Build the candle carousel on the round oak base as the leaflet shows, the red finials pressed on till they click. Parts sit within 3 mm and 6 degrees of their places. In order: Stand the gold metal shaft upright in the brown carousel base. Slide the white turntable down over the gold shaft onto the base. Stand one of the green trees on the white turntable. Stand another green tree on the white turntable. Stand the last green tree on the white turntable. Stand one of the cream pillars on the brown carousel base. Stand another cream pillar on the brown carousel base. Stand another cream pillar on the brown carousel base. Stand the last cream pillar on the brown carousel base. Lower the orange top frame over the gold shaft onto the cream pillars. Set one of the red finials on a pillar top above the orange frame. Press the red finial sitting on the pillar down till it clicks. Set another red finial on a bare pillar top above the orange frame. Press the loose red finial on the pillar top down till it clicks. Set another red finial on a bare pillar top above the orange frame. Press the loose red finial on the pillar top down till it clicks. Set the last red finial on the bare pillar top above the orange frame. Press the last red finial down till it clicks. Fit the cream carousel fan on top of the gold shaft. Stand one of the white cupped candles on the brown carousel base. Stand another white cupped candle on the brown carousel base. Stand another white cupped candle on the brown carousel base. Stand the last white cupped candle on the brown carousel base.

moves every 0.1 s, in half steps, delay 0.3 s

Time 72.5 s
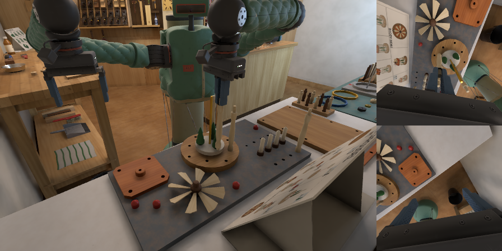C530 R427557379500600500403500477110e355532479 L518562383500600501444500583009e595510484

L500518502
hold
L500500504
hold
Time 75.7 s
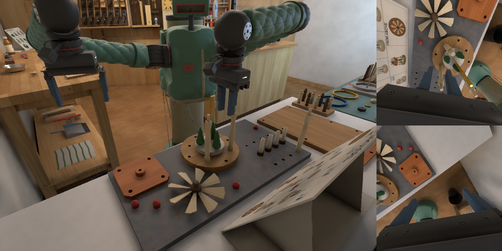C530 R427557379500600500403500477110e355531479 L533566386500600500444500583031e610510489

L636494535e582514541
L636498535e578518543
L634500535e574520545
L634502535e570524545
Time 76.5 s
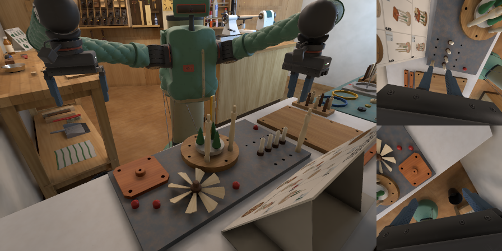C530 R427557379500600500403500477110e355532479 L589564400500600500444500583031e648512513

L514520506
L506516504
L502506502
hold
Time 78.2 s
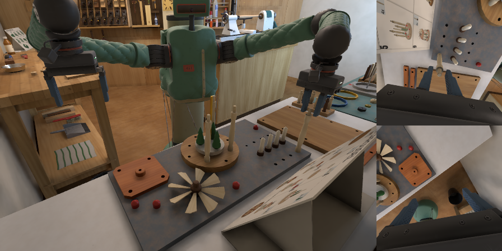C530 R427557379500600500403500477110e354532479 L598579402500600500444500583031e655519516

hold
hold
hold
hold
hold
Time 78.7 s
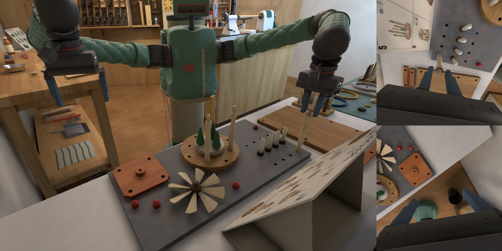C530 R427557379500600500403500477110e355532479 L598579402500600500444500583011e655519516

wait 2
L502480504
L498458504
L484432512e480478492
L466416522e476466494
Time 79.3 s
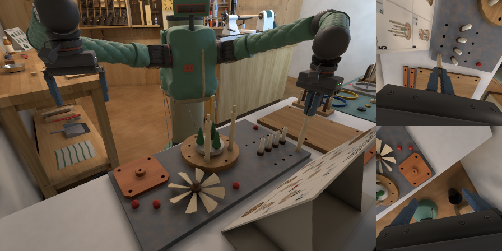C530 R427557379500600500403500477110e355532479 L598578402500600500444500583009e655519516

L446408533e472462494
L432416539e468464490
L414422541e462464486
L402424543e456462480
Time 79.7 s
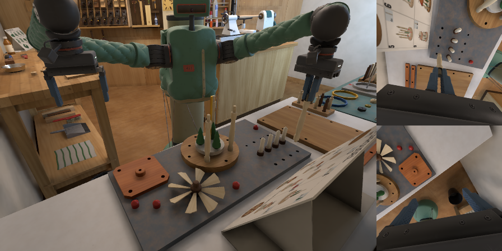C530 R427557379500600500403500477110e354532479 L592562405500600499444501583009e652511518

L388428541e446462475
L384430535e438462469
L380434527e428464461
L378434517e418466457
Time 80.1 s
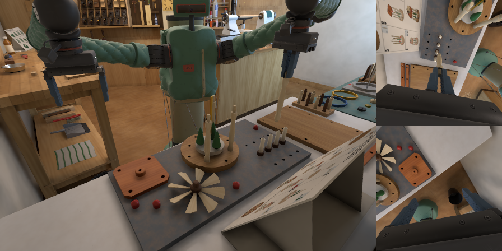C530 R427557379500600500403500477110e355532479 L571547413501600499444501583009e645501518

L378436507e408470453
L378438499e400472451
L382446491e395478449
L392464485e397490449
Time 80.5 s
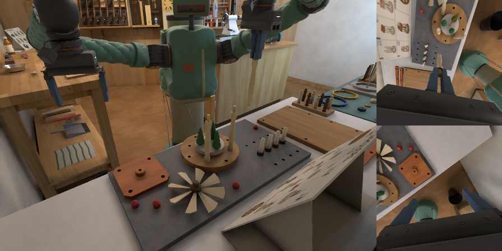C530 R427557379500600500403500477110e355532479 L546534417501600500444500583009e630492512

L402492479e407504447
L416522477e421518449
L428556477e435532447
L438584479e445546447
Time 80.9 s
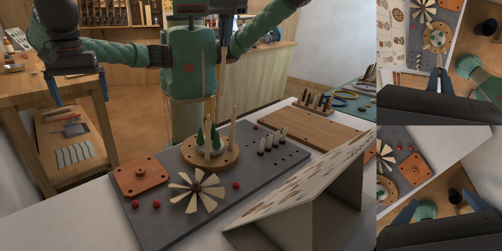C530 R427557379500600500403500477110e355532478 L522527413501600500444500583009e610488504

L442606477e449554444
L446612477e451560444
L454608478e455558448
L464594484e464556454
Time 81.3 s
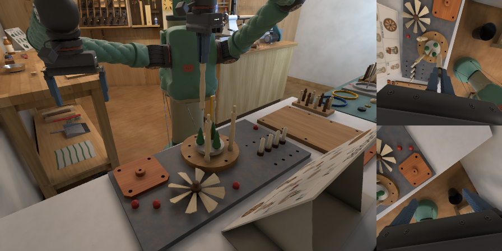C530 R427557379500600500403500477110e355532478 L508543408500600500444500583009e600494495

L478572492e474546466
L494548500e484536476
L502528502e490528482
L502514502e488522484
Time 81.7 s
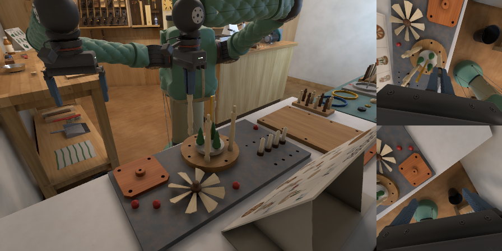C530 R427557379500600500403500477110e355531479 L499564404500600500444500583009e595502488

L502504502
hold
hold
hold
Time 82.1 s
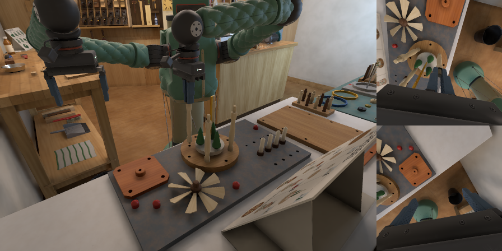C530 R427557379500600500403500477110e355532479 L499569404500600500444500583009e596504487

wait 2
L500500504
L500506504
L502508504
L502506504
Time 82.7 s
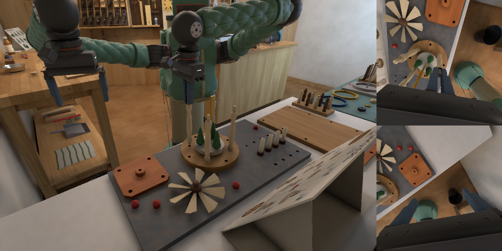C530 R427557379500600500403500477110e355532479 L499569404500600500444500583009e596504487

L502506504
L502506502
L502504502
L502502502
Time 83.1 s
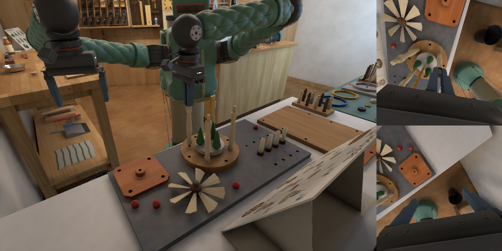C530 R427557379500600500403500477110e355532479 L499571404500600500444500583009e596505487

L502500504
hold
hold
hold
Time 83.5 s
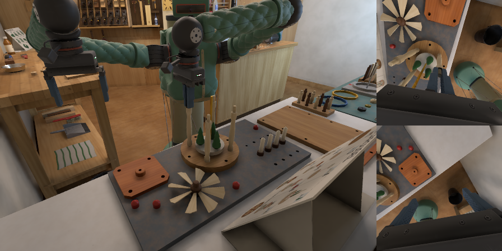C530 R427557379500600500403500477110e355532479 L499572404500600500444500583009e596506486

L500502502
L500508502500500500522
hold
hold
hold
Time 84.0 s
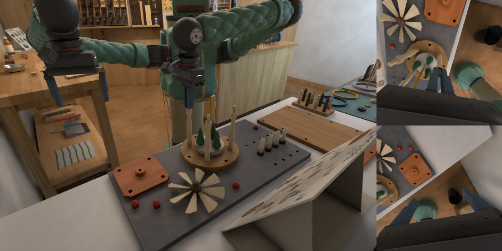C530 R427557379500600500403500477110e355532479 L499573404500600500444500583017e596507486

hold
hold
R512510500500500500495 L502478502
R524526496500500500483 L506458502e486494498
R542548492 L530438508e504484510
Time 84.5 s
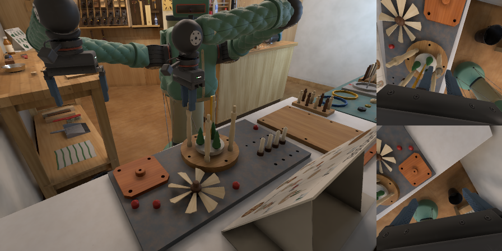C530 R427557379500600500403500477110e355532479 L499573404500600500444500583031e596507486

R558566487500502500470 L558430513e526482518
R574586485 L584432515e546486524
R582592483498502500484 L596446517e558494525
R584602481498502500500 L614462521e574500531
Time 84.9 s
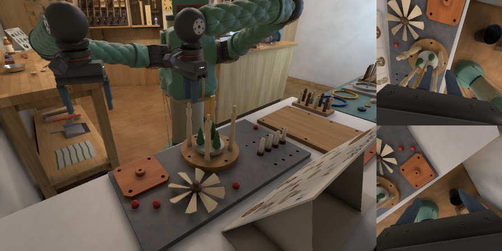C530 R435567377500600501403500477076e358534475 L505563405500600500444501583031e600502490

R582602481500502498489 L628476525e584506537
R572592485500502498500 L638488527e592514541
R560576489 L642494527e592522543
R538554494498502500500 L640500527e586524543
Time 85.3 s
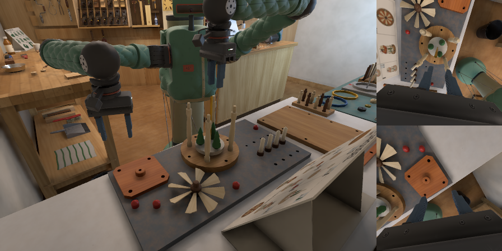C530 R452588372500600500402500479049e367539466 L528555408500600499444500583031e618499499

R520542498 L640502526e584526545
R504524500 L640502527e581528547
R502512502 L638502527e575530547
R500506502 L642504527e571532549
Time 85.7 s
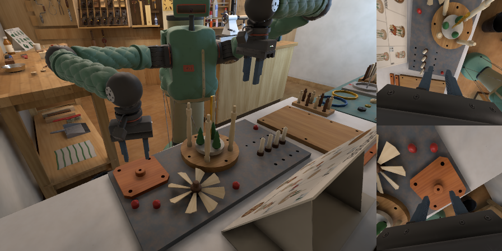C530 R460602370500600500402500480049e372544462 L557555413500600499444500583031e639501512

L636504525e562532547
L628502523e554530543
L614500523e546528536
L582500517e530522522
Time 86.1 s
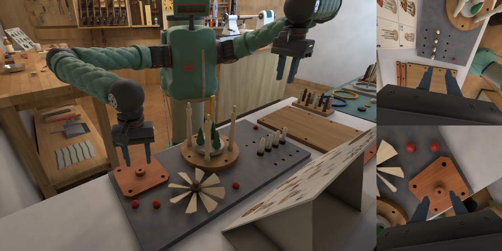C530 R461604370500600500402500480049e372545462 L586556418500600500444500583031e655506526

L556500511e516516510
L534498508
L518496506
L508498504
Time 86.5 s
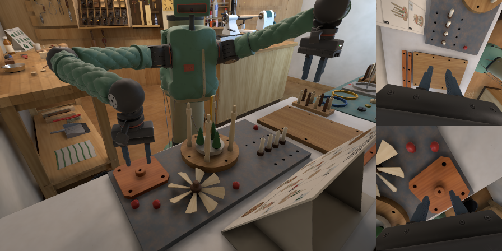C530 R461604370500600500402500480049e372545462 L605557422500600500444500583031e664510534

hold
hold
hold
hold
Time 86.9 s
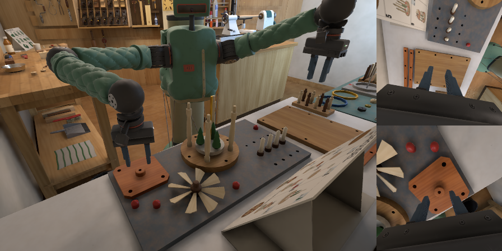C530 R461604370500600500402500480049e372545462 L607557422500600500444500583031e665510535

hold
R498496502
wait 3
R500514504
R500530504
R500538502
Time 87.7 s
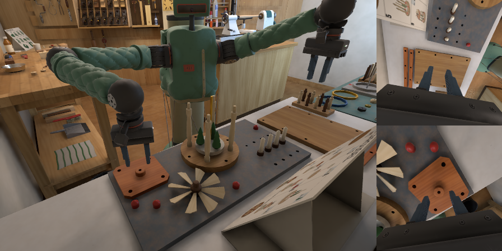C530 R460604370500600500402500480049e372545462 L607557422500600500444500583031e665510535

R500534500
R500526502
R500514504
hold
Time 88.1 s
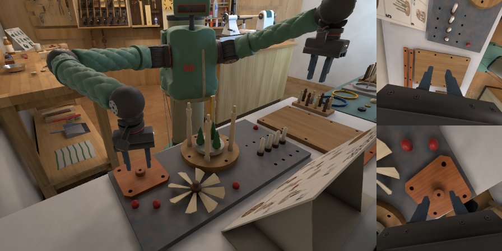C530 R460610370500600500402500480049e372548461 L607557422500600500444500583031e665510535

hold
R500496502500500500460
R500498502500500500460
R502498502500500500460
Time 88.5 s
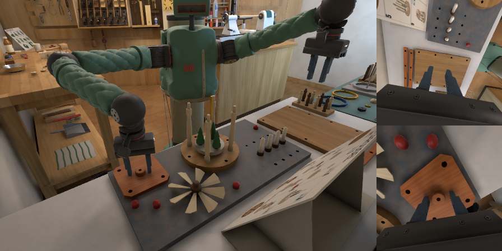C530 R460614370500600500402500480049e371549461 L607557422500600500444500583031e665510535

R502496502
hold
hold
R500496502500500500460
R500496502500500500471
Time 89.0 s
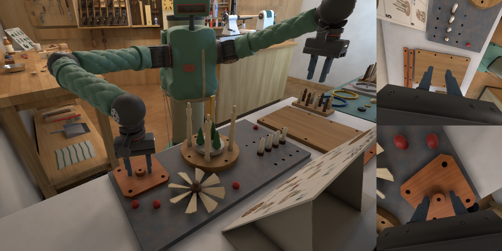C530 R460614370500600500402500480049e372549461 L607557422500600500444500583031e665510535

hold
hold
R500496502
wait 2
R502478504
R504456506
R520426512e522470492
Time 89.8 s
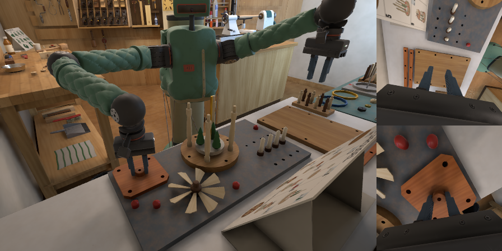C530 R460614370500600500402500480029e371549461 L607557422500600500444500583031e665510535

R538404522 L502496504
R552382529
R558376533
R562372533e546450486
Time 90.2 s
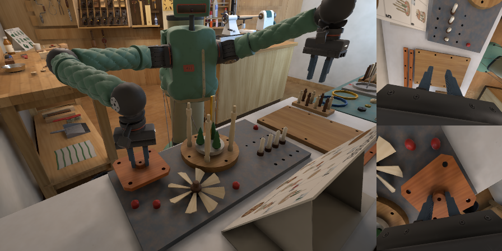C530 R464601372500600500402500480029e373543461 L607557422500600500444500583031e665510536

R564376535e552446485
R568378539e556448485
R574384541e562452483
R588398549e568454481
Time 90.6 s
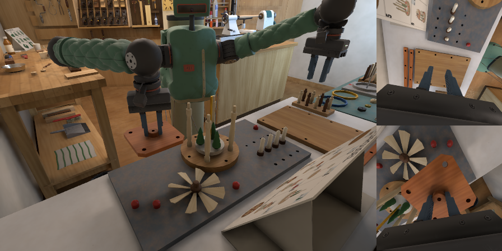C530 R477576379500600500402500480029e379532460 L607557422500600500444500583031e665510535

R601418555e574460479
R611440561e580466477
R607458559e578474479
R597476553e572484479
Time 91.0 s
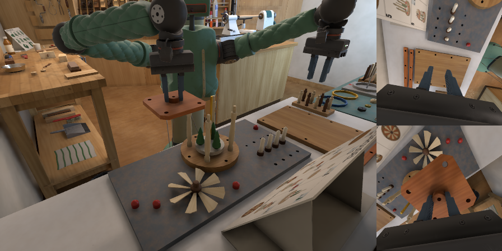C530 R495555389500600500402500480029e391521458 L608557422500600500444500583031e665510535

R574494543e558496481
R544514526
R516526512
R500526504
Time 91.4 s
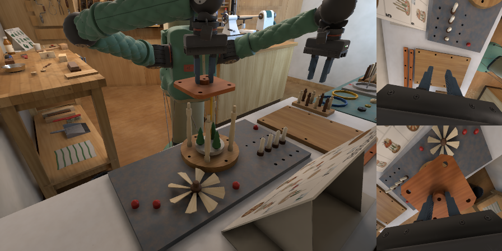C530 R515550399500600500402500480029e403516456 L608557422500600500444500583031e665510535

R496516502
R498504502
hold
hold
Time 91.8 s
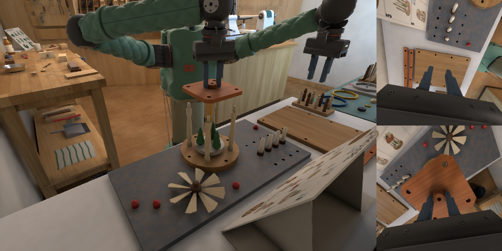C530 R517555400500600500402500480029e404518455 L608557422500600500444500583031e665510535

hold
hold
hold
hold
R496498502
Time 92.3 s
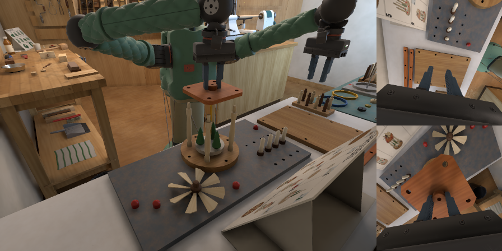C530 R517555400500600500402500480029e404518454 L608557422500600500444500583031e665510536

hold
R496496502
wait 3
R498502502
R498508500
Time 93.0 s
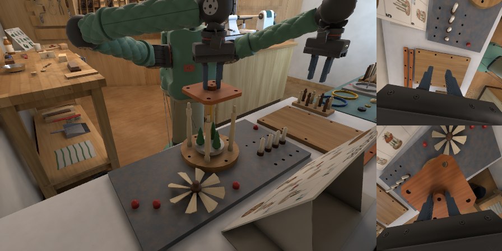C530 R517555400500600500402500480029e403518455 L608557422500600500444500583031e665510535

R498508500
R498506502
R498504504
R498504502
R498504502
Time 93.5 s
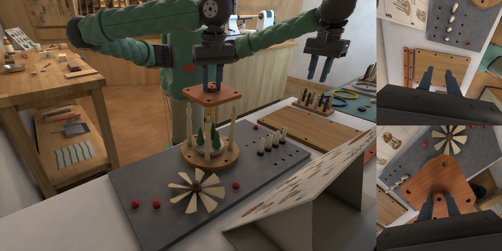C530 R517557400500600500402500480029e403519454 L608557422500600500444500583031e665510535

R498504502
hold
hold
hold
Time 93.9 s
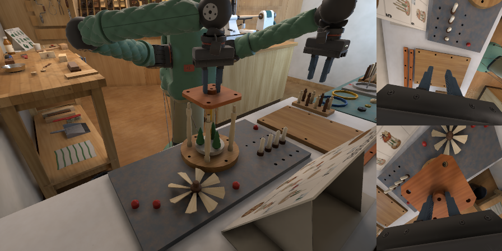C530 R517559400500600500402500480029e403520454 L608557422500600500444500583031e665510535

R498504502
R498514504
R498520502
R498518502
R498512502
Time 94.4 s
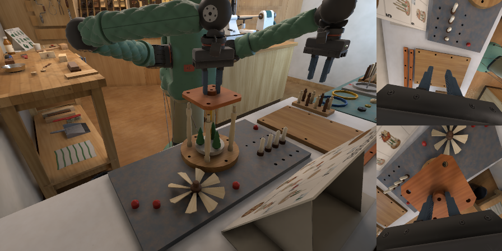C530 R517560400500600500402500480029e403521454 L608557422500600500444500583031e665510535

R498506502e510506494
R498504502
R498502502
R498504502
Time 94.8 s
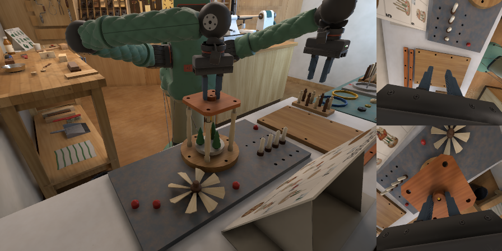C530 R517565400500600500402500480029e402522453 L608557422500600500444500583031e665510535

R498502502
hold
R498498502
hold
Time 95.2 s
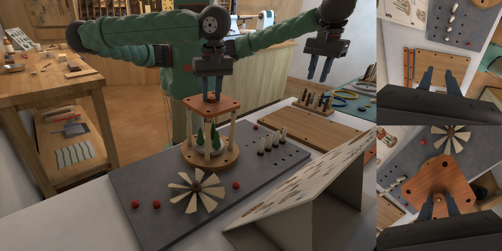C530 R517566400500600500402500480029e402522453 L608557422500600500444500583031e665510535

hold
R498506502
R498516502
R498520502
R498516502500500500519
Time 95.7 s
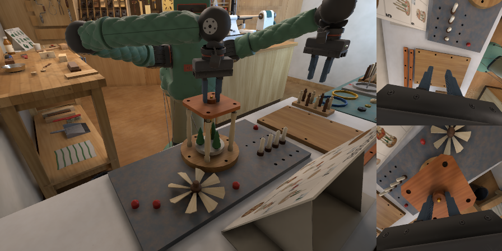C530 R517567400500600500402500480029e402523453 L608557422500600500444500583031e665510535

hold
hold
hold
hold
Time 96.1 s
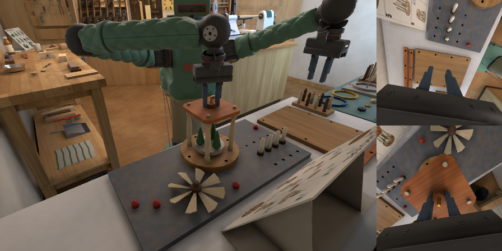C530 R517571400500600500402500480048e402525453 L608557422500600500444500583031e665510535

hold
R498490488498504500500
R500480470498508500497
R499468446500512500500
R497466426500516500500e550494488
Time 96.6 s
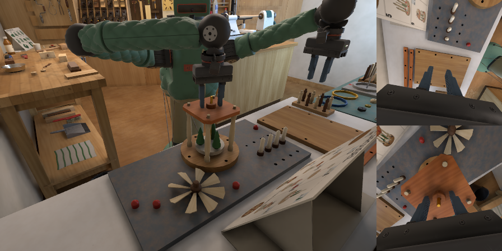C530 R517570400500600500402500480048e402524453 L608557422500600500444500583031e665510535

R489480414500520500500e550502486
R481500406500522500497e548514484
R469528398500526500500
R459548400498526500500
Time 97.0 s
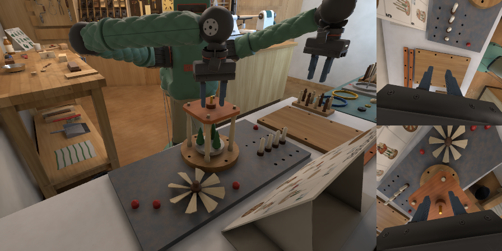C530 R517565387500600500401500490045e409523451 L608557422500600500444500583031e665510535

R447564405498528500500
R437570415498528500496
R427572427498526500500
R417576433498526500500
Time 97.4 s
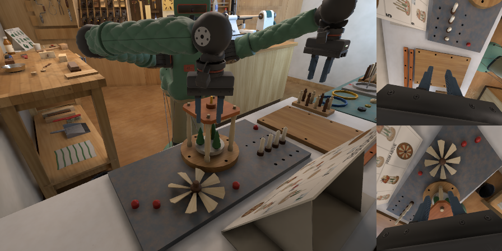C530 R510572366500600501400500508042e414529448 L608557422500600500444500583031e665510535

R413574443498526500500e494544492
R407574449498526500497
R414562459498524500500
R424556471498520500500
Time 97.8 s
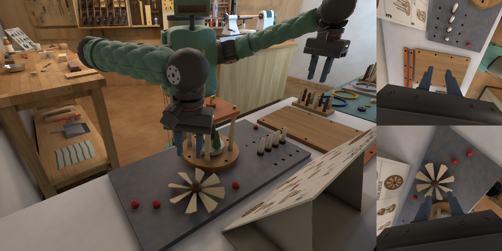C530 R496588351500600501404500527038e411537447 L608557422500600500444500583031e665510536

R450544482498512500500
R474536494
R492524500500502500500
R498514502
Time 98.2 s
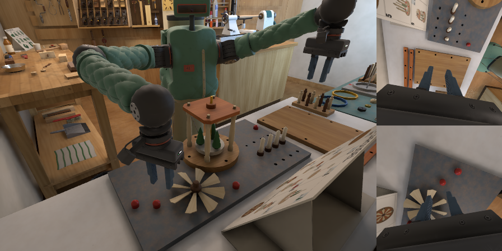C530 R479601342500600500409500542035e404543447 L608557422500600500444500583031e665510536

hold
hold
R500496502
hold
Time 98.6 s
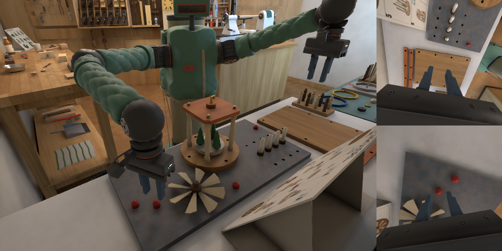C530 R477607342500600500410500543035e404545447 L608557422500600500444500583031e665510536

R500498502
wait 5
R502496502
hold
hold
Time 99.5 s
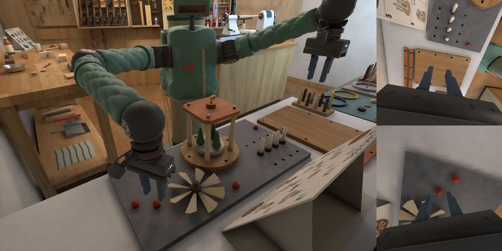C530 R477607342500600500410500543035e404545447 L608557422500600500444500583031e665510536

hold
R498512502
R500530502
R500538502
R500534502
